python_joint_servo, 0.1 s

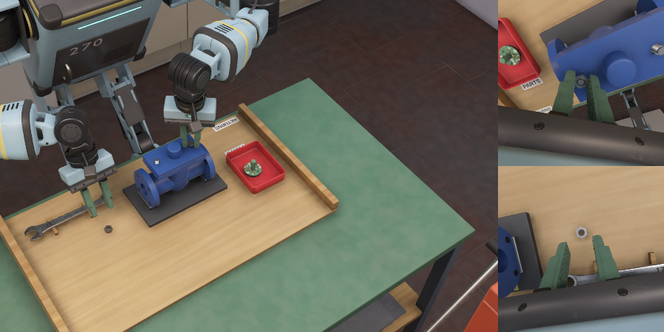R joints 114 53 -88 118 -113 80 64, 530 -231 80, 39 2 -92, 4 -100 0, 30. L joints 126 10 -87 79 -83 96 33, 531 7 163, 0 1 -100, -59 -81 -1, 16. Torso joints 395. Base. Camera 1468 -558 1341, -52 41 -75, 57 82 5
right.servo_j([1.982, 0.925, -1.528, 2.058, -1.980, 1.393, 1.122])
right.gripper.move(0.030)
left.servo_j([2.199, 0.178, -1.514, 1.383, -1.454, 1.681, 0.581])
left.gripper.move(0.016)
torso.move(0.395)
base.move(0.000, 0.000, 0.000)

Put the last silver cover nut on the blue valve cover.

right.servo_j([1.982, 0.925, -1.528, 2.059, -1.980, 1.394, 1.123])
left.servo_j([2.186, 0.177, -1.496, 1.383, -1.468, 1.699, 0.103])
left.gripper.move(0.000)
